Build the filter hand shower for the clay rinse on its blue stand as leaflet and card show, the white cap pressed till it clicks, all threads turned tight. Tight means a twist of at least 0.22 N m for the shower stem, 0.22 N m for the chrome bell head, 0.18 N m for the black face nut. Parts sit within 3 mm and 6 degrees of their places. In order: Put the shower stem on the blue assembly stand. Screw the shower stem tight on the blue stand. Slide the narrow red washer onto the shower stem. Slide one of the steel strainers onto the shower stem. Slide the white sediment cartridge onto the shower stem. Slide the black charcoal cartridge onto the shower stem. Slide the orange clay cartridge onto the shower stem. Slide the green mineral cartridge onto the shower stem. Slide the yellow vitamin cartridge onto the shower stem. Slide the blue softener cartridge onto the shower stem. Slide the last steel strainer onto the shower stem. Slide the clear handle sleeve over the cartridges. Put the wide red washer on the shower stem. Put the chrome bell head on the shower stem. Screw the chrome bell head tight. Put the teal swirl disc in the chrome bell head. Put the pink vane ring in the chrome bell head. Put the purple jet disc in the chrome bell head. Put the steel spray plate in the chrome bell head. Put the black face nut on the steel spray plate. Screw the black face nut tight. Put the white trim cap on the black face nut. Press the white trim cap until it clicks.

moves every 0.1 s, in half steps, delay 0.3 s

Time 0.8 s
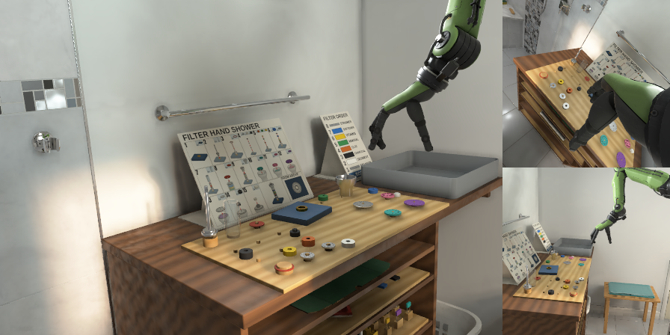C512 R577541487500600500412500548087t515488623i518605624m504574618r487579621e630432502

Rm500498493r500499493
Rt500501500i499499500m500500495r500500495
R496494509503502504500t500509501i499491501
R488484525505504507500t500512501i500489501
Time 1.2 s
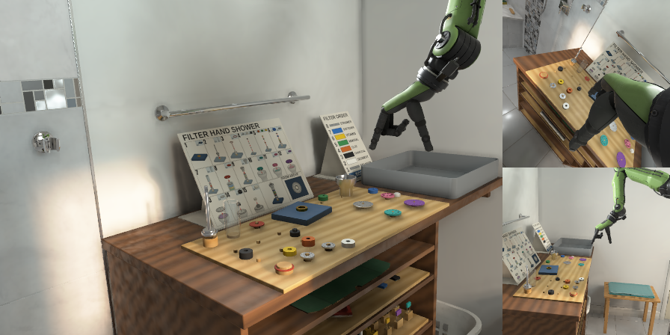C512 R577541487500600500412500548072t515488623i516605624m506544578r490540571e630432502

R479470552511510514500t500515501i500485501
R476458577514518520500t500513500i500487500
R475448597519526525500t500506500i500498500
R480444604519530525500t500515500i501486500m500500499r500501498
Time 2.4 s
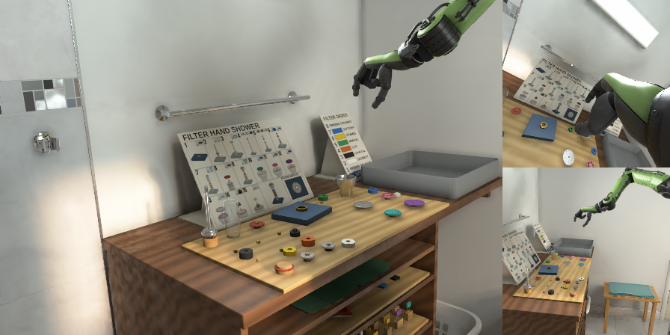C512 R571516534469589534451455574034t515513624i516581626m506544574r490540566e654437503

R552450585511540528500
R556454581509540527500
R560460576507540526500
R563464571506540528500
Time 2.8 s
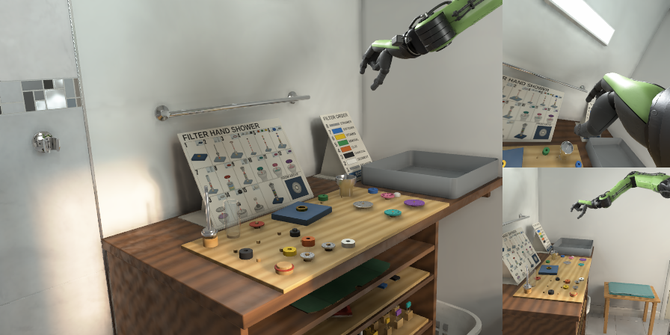C512 R579504554465579550482442579037t515511624i515582625m506544574r490540566e663444502

R568472565506540528500
R571478559506540525500
R575488552504540524500
R577496547501542525500
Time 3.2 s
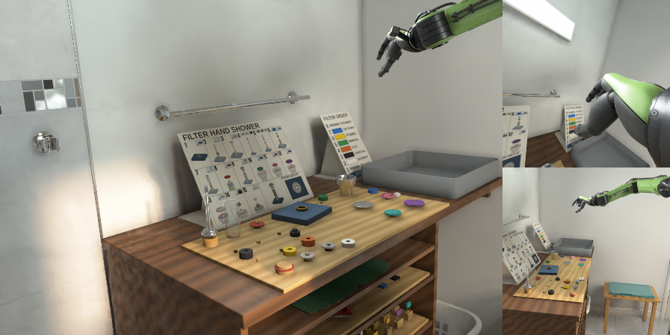C512 R592497571466570563517438577037t515511624i515582625m506544574r490540566e670454500

R580504541500542527500
R578512536500542527500
R577522529499540524500
R574528521497540523500
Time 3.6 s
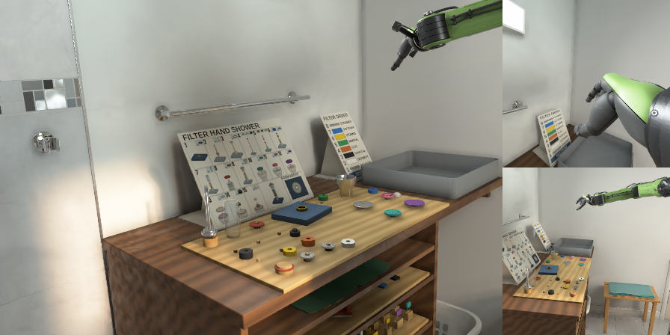C512 R607495582474563573549444566037t515511624i515582625m506544574r490540566e673463499

R569538514495542524500
R565546508492542525500
R560554500493542523500
R555560493491540522500
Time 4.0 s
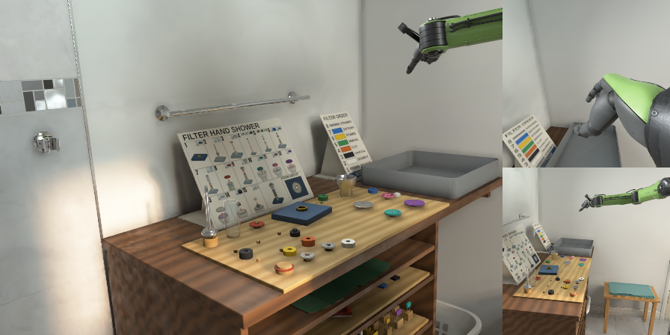C512 R624500588485561578575456549037t515511624i515582625m506544574r490540566e673473497

R544568484489540522500
R536574477487540522500
R526578470483540521500
R513584464481540520500
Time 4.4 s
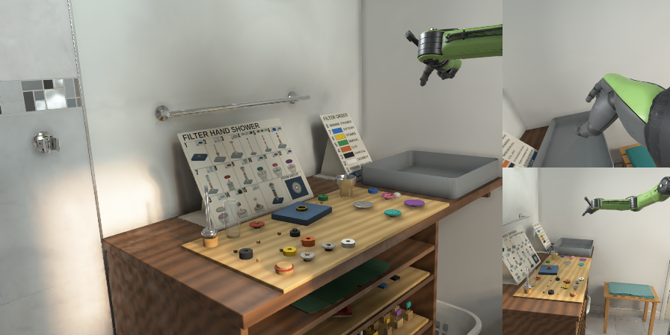C512 R636512588497564576593473526037t515511624i515582625m506544574r490540566e669485495

R500588455480540519500
R488590447478540518500
R479586443479536516500
R470580443478530514500
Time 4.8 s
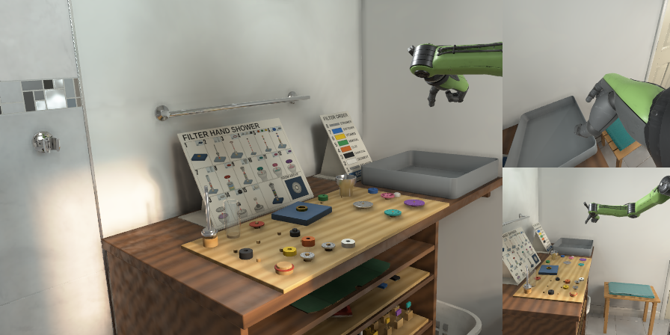C512 R641529581507573567599490500037t515511624i515582625m506544574r490540566e661496493

R470562452481522511500
R476542466488514507500
R487524480494508504500
hold
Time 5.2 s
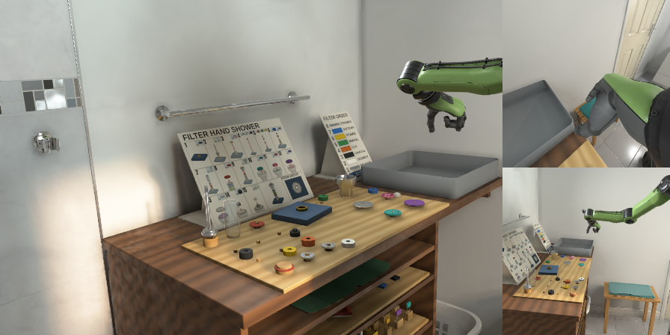C512 R636547569513584552597499477037t515511624i515582625m506544574r490540566e649505491

hold
hold
hold
hold
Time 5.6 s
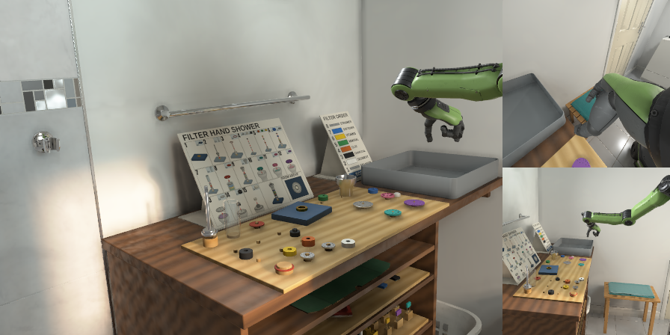C512 R634552566514586548596500472037t515511624i515582625m506544574r490540566e644507489

B501500503
B502500512
B504500524
R496500500 B506500537
R494500499 B509500548
R495500497 B511501558
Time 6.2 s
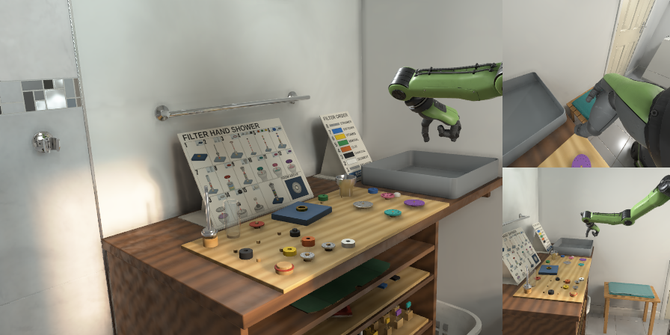C512 R632552566513586548596500473037t515511624i515582625m506544574r490540566e642507490

R496500498500498500500 B512501566
B513501572
R499498497 B514501577
B515501580
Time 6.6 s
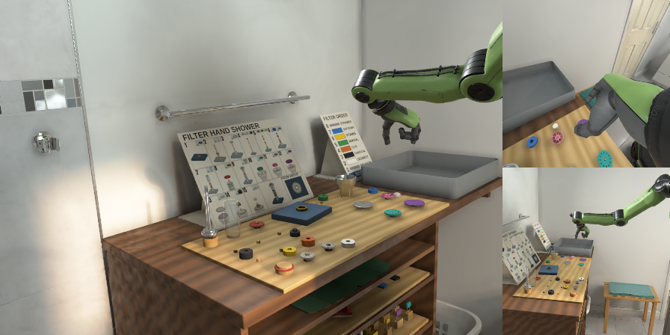C512 R598552565505587550599501489037t515511624i515582625m506544574r490540566e624507491

B515501581
B515501581
B515501578
B514501573
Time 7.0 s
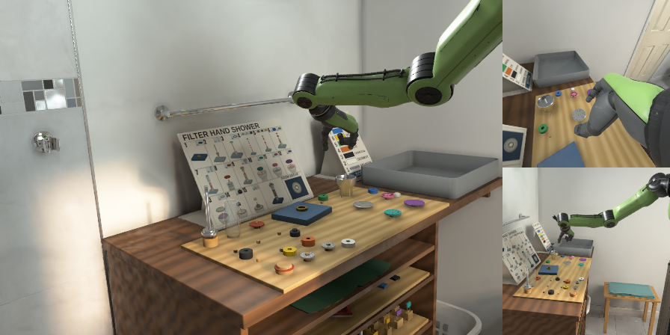C512 R551552554494587550599500512037t515511624i515582625m506544574r490540566e594507489

B512501567
B510501559
B509501549
R504498502500500500500 B508500538
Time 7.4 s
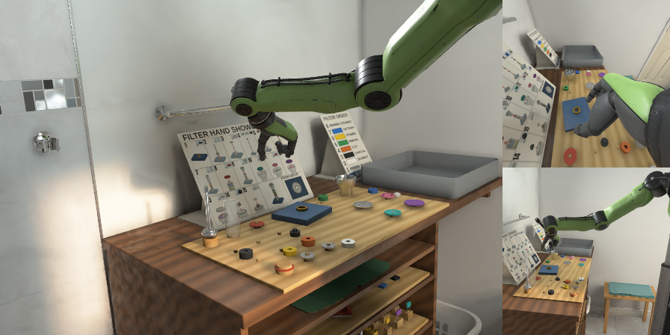C512 R508552534483587547594500533037t515511624i515582625m506544574r490540566e564507479

B505500527
R501500503 B503500515
R503500504 B501500509
B500500515
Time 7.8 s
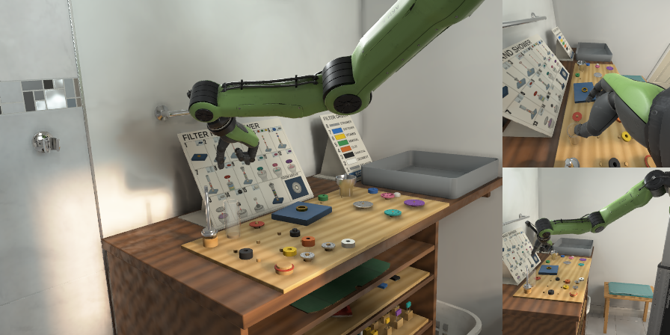C512 R485551517477586545589500546037t515511624i515582625m506544574r490540566e546507470

R500500500 B499500527
B500500529
R498500495 B500500518
hold
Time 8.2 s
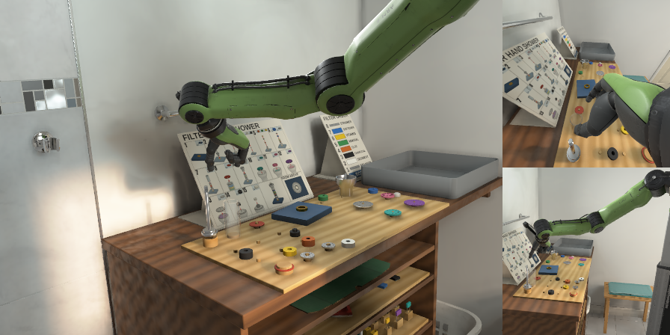C512 R479552513475587544587500549037t515511624i515582625m506544574r490540566e541507467

R503500504
hold
hold
hold
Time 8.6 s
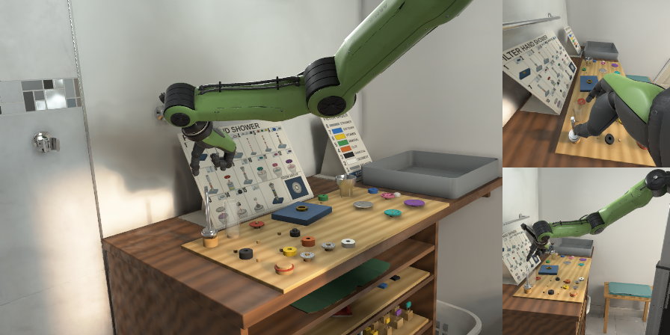C512 R472552505473586543585500553037t515511624i515582625m506544574r490540566e536507462

hold
R500506500e500506500
R502518501e500518500
R500532500e500532500
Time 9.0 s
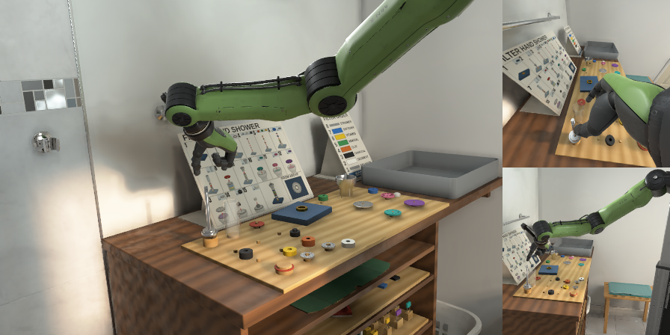C512 R473552506473587542585500553037t515511624i515582625m506544574r490540566e536507462

R500544500e500542500
R498554499e501546498
R500552500e501548498
R501548498e500548500
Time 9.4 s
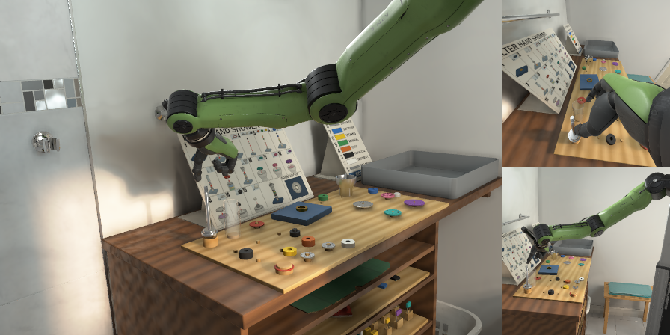C512 R473557506473587542585500553037t515511624i515582625m506544574r490540566e536511462

R500546500e500546500
R500546500e500546500
R498546499e500546500
R498546499e500546500
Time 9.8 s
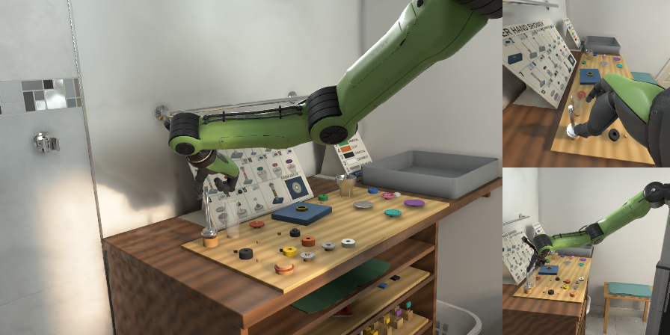C512 R473566506473587542585500553037t515511624i515582625m506544574r490540566e537521462

R500546500e500546500
R500544500e500546500
R501544498e500546500
R501538498e499544502
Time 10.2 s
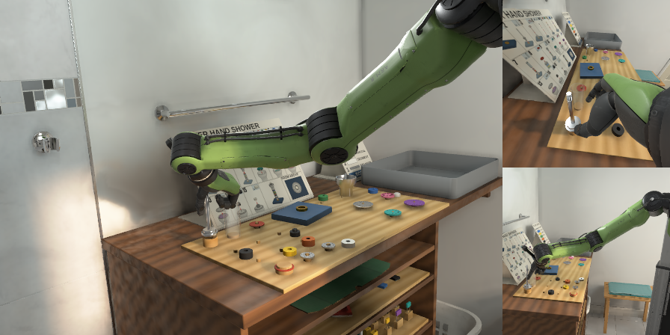C512 R473578506473587542585500553037t515511624i515582625m506544574r490540566e536531462

R500528500e499536502
Re499520502
R500502500
hold
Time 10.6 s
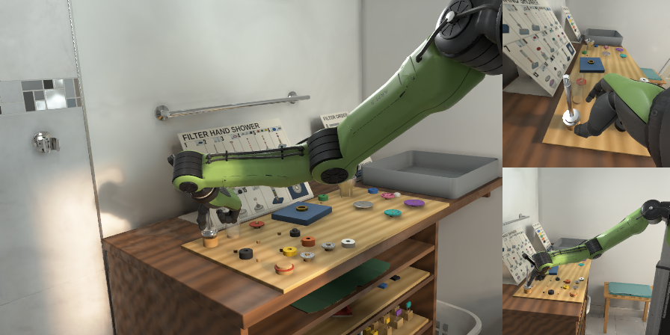C512 R473586506473587542585500553037t515511624i515582625m506544574r490540566e537540462

hold
hold
hold
hold
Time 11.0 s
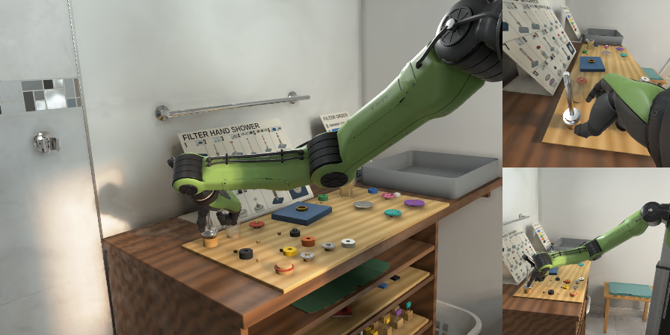C512 R473587506473587542585500553037t515511624i515582625m506544574r490540566e536542462

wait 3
R495504506500494500500
R489506513500488500500
R486510520500482500500
R482514522500478500500
R485518517500480500500
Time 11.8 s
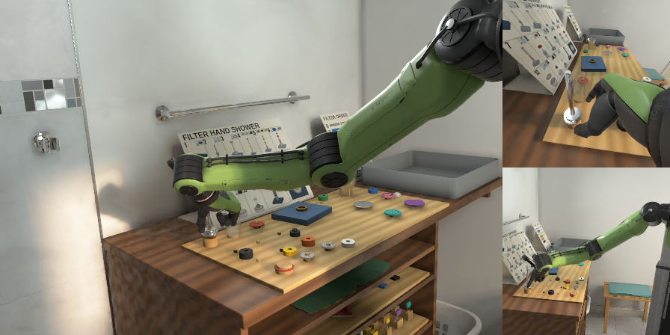C512 R473587507473587542584500554037t515511624i515582625m506544574r490540566e537542463

R490518511500486500500
R496516505500490500500
R496512503500494500500
hold
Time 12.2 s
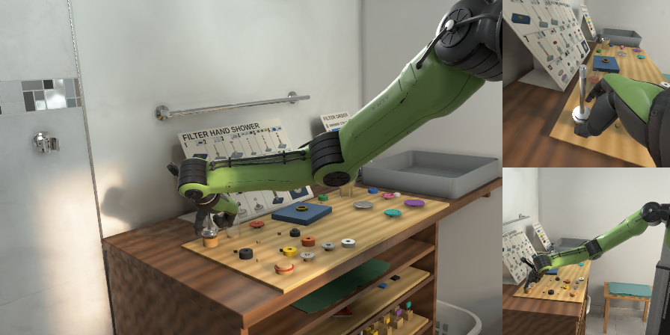C512 R469591511467587537575500566037t515511624i515582625m506544574r490540566e538542464

R500502500
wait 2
Rt500506500i500495500
hold
Rt500506500i500495500
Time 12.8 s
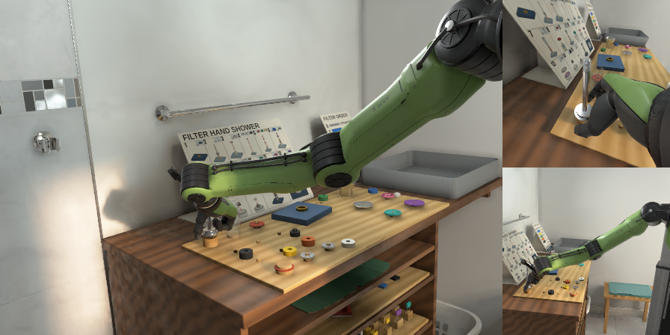C512 R468593511466587536572500569037t515511624i515582625m506544574r490540566e538543464

Rt500504500i500495500
Rt500504500
Ri500496500
Rt500504500i500496500
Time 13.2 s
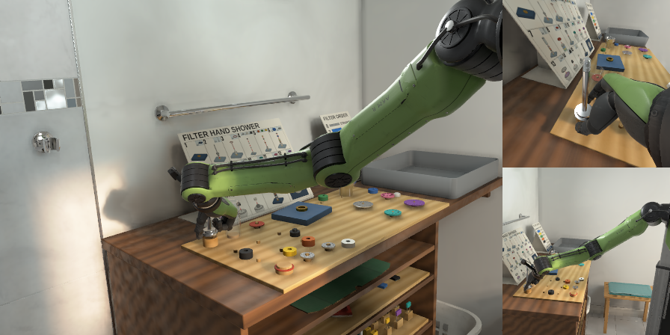C512 R468593511466587536572500569029t515517625i515577625m506544574r490540566e538543464

Rt499500500i500499500
Rt500508499i501493499m500500499r500500499
Rt501515497i502486497m500500497r500500497
Rt501520495i502481495
Rt502519495m500500497r500500497
R501490498502502501500t502520495i502480495m500500497r500500497
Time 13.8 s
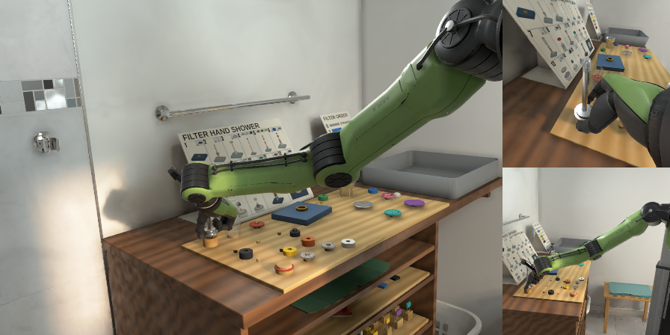C512 R468593511466587536572500569024t515520625i515574625m506544574r490540566e538543464

R501472498502508501500m500500497
R496450500500512500500m500500497r500500497
R487432500m500500497r500501497
R476416495500498500500
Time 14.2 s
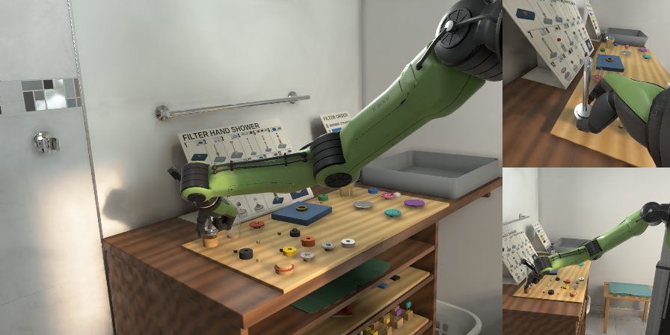C512 R469592511466587537573500568022t515522624i515573625m506544570r490541562e538543464

R467398486500488500500m500500497r500501497
R458392468500476500500
R451394449500464500500m500500497r500501498
R451410431500456500500
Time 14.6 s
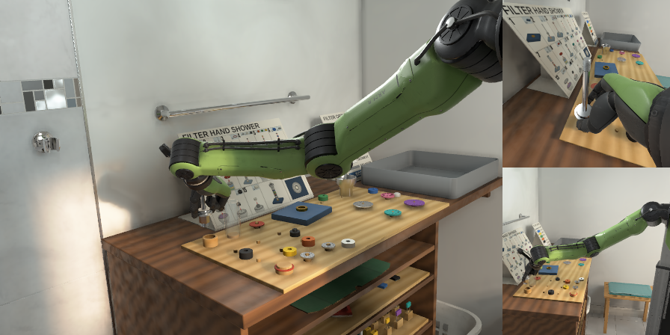C512 R465577511467587537575500566021t515522624i515572625m506544566r490541558e535538465

R452426421500454500500
R453442410500452500500m500501499r500501499
R455454405500450500500
R458466399500450500500
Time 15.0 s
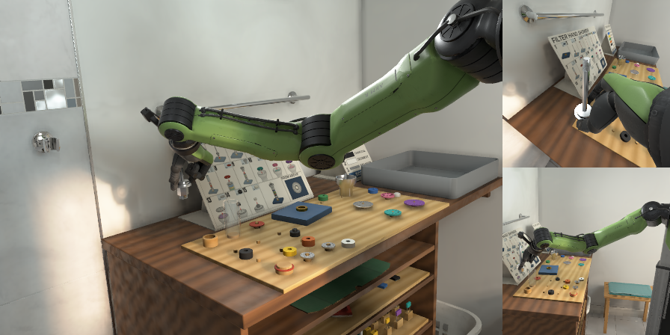C512 R455556499459587528555500584021t515522624i515572625m506544563r490542556e533534466

R462474397499450502500
R463480393499450502500
R465486389500450500500
R468492384500450500500
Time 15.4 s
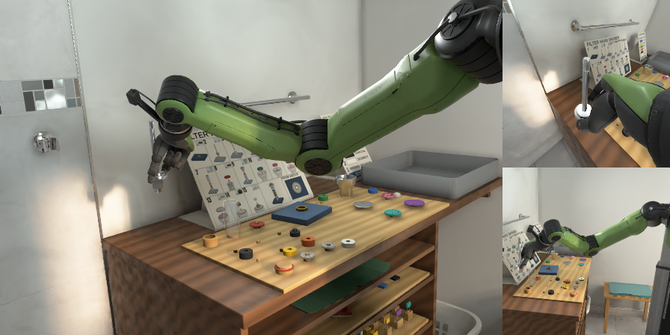C512 R446548479452587511522500597022t515522624i515572625m506545563r490543555e530536463

R470498380500450500500
R474504376499450502500
R479508374499450502500
R492512376500454500500
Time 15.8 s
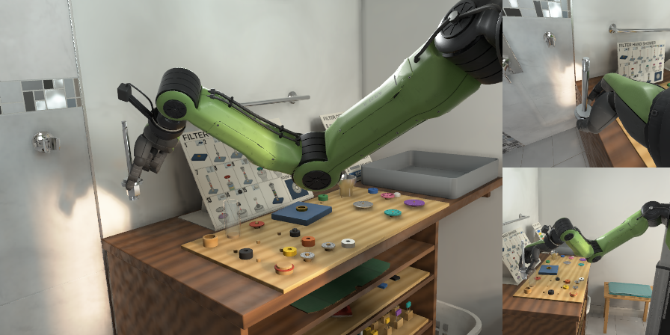C512 R439545455451587493486500599022t515522624i515572625m506545563r490543555e528541455

R505516385500460500500
R518518409500470500500
R525514441499482502500
R521508470499492502500
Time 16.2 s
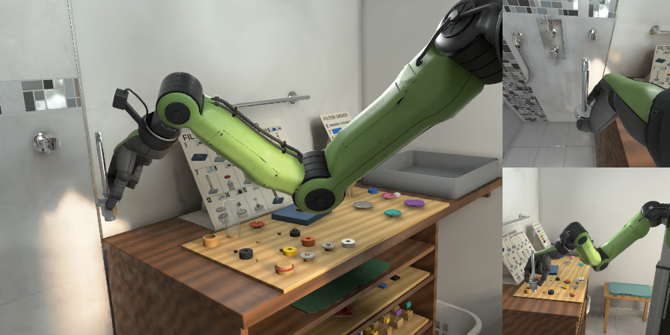C512 R436547429456587477454500589022t515522624i515572625m506545563r490543555e526548442

R512504488
hold
hold
R499498497
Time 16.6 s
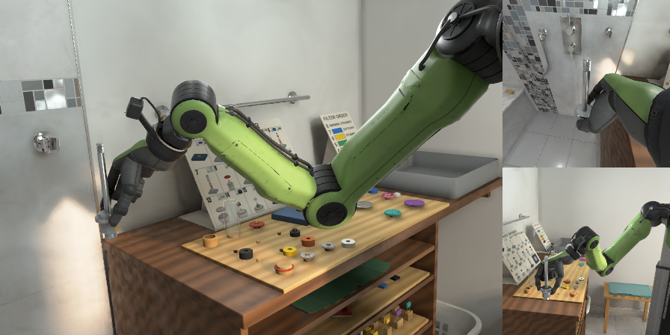C512 R440550419458586472444499583022t515522624i515572625m506545563r490543555e529553437

hold
R500498500500500500500
R501498498
hold
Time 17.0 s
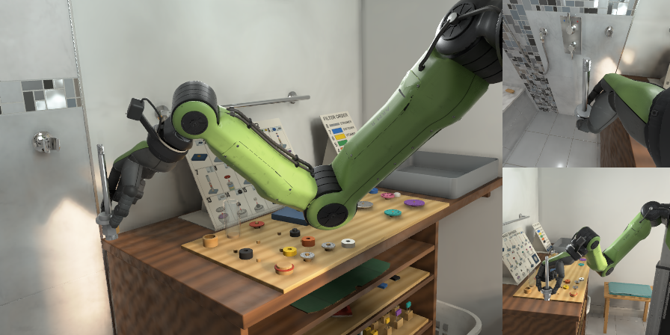C512 R441550418458586472443500582022t515522624i515572625m506545563r490543555e530553437

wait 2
R500494500
R500480500e496482498
R501464498e496466498
R501450498e496454498
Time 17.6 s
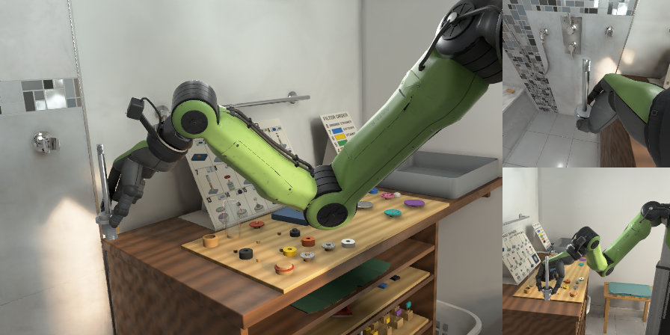C512 R441550418458586472443500582022t515522624i515572625m506545563r490543555e529553437

R503446499e495452497
R500450500e496454498
R500458500e500458500
R500470500e506462501
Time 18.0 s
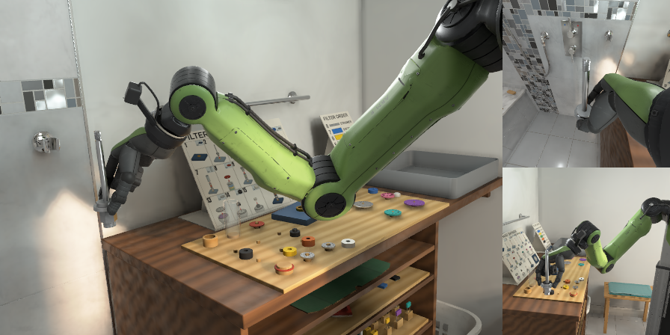C512 R441544418458586472443500582022t515522624i515572625m506545563r490543555e529548436

Re506478501
hold
hold
hold
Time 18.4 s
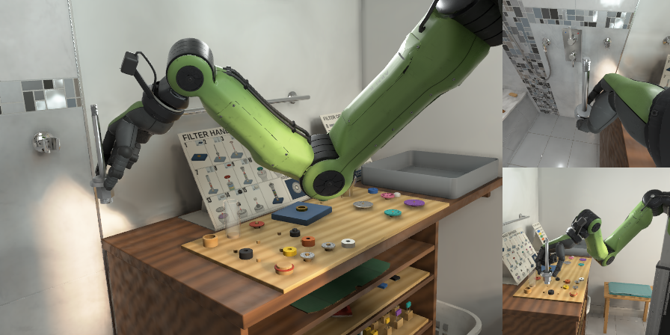C512 R441535418458586472443500582022t515522624i515572625m506545563r490543555e529539436

hold
B500500501
B500500509
B500500521
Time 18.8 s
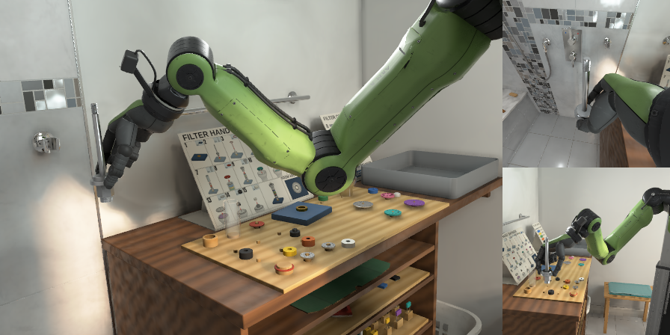C512 R441535418459586472443500582022t515522624i515572625m506545563r490543555e529538437

R499498497 B500500536
B500500549
R500498496 B500500561
R502498496501500498500 B500500569
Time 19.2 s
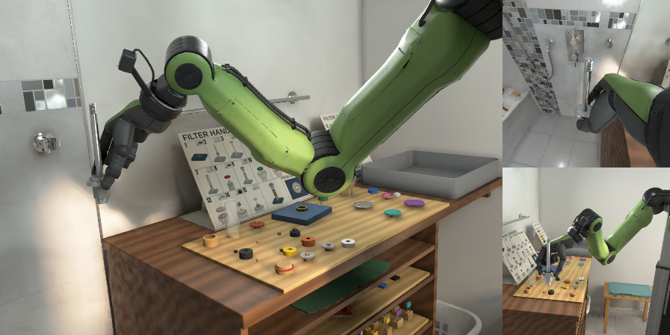C512 R440534414459586470441500581022t515522624i515572625m506545563r490543555e528538434

B500500575
R501500498500500500500 B500500577
B500500578
B500500575
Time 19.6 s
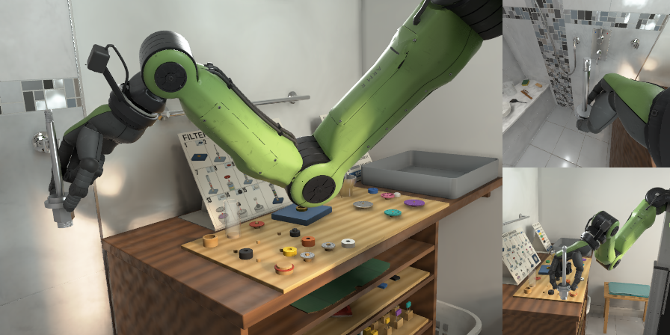C512 R436534389464586465431500572022t515522624i515572625m506545563r490543555e519538419

B500500569
B500500559
B500500548
R501498503 B500500536
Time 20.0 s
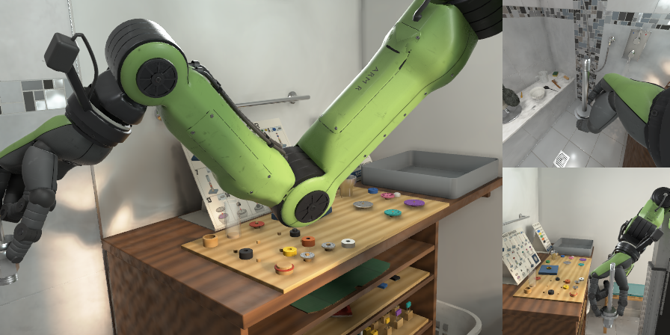C512 R439535345474587457415500552022t515522624i515572625m506545563r490543555e513538397

B500500523
R501498503 B499500509
R501498503 B493500501
B483500498
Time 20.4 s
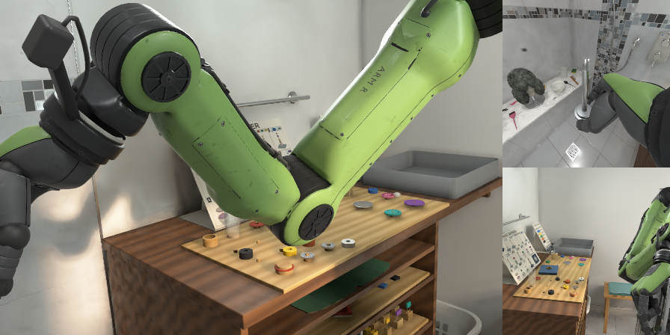C512 R446534319481587454408500539022t515522624i515572625m506545563r490543555e511538382

B472500499
B462500499
B452500500
B444500500
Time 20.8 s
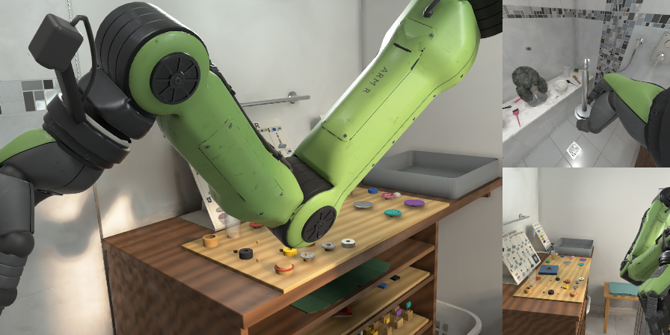C512 R448535319481587454408500538022t515522624i515572625m506545563r490543555e513538383

B438500501
B434500500
B430500500
B429500500
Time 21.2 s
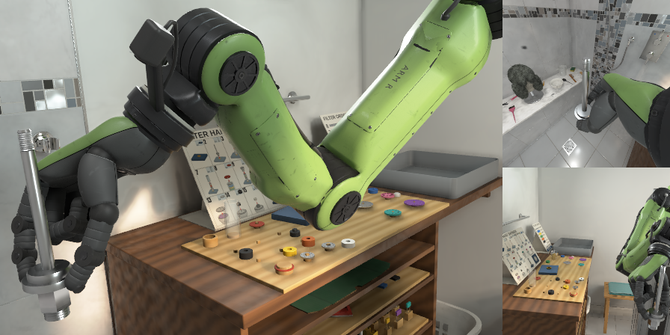C512 R460535334481587454408500538022t515522624i515572625m506545563r490543555e524538398

B430500501
R500498500500500500500 B433500501
B437500500
B444500500
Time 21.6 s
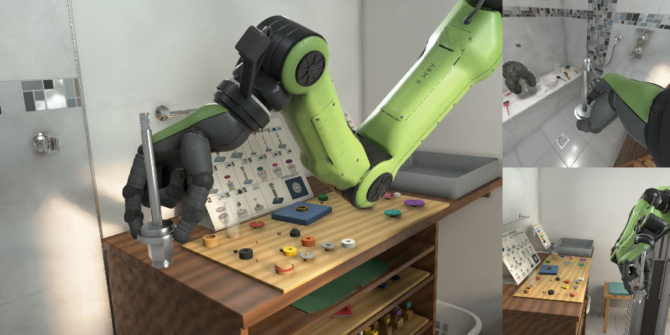C512 R478534357481587454408500538022t515522624i515572625m506545563r490543555e541538421

B451500500
B459500500
B469500500
B481500500
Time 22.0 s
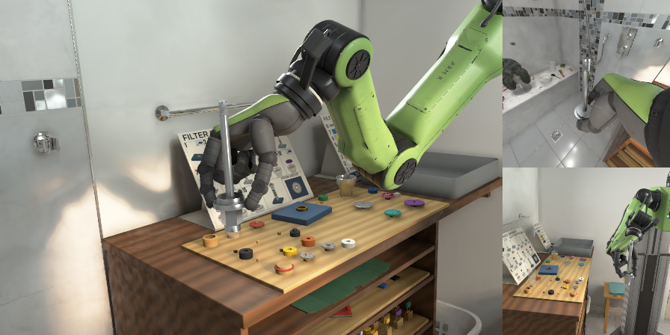C512 R494534378481587454408500538022t515522624i515572625m506545563r490543555e557538442

B491500500
B498500494
B501500482
R499500502 B501500466
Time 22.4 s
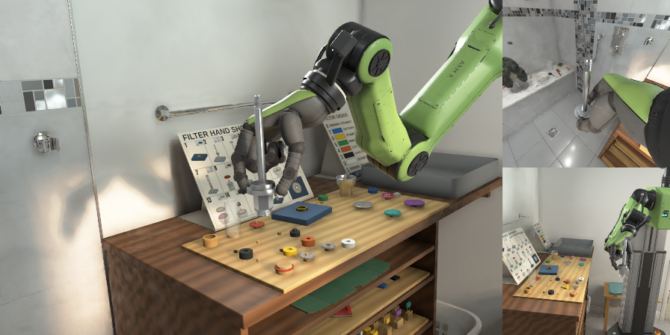C512 R502534389481586453408500538022t515522624i515572625m506545563r490543555e566538453

B500500452
R502498505 B500500440
B500500432
R500500500500500500500 B500500426
